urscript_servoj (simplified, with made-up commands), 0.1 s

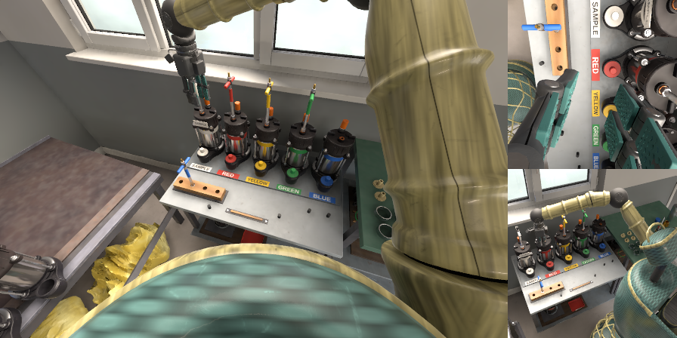R joints 127 -4 56 74 -42 -73 1, 759 226 473, 0 0 -100, 84 -54 1, 40. Torso joints 657. Base. Camera 127 2 821, 64 2 -77, 3 -100 0
servoj([2.2240, -0.0668, 0.9709, 1.3002, -0.7316, -1.2655, 0.0220])
rq_move(164)
set_torso([0.657])
set_base([0.000, 0.000, 0.0000])

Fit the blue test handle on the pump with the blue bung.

servoj([2.1712, -0.0658, 1.0417, 1.3327, -0.8139, -1.2684, -0.3009])
set_base([0.000, 0.000, 0.0001])
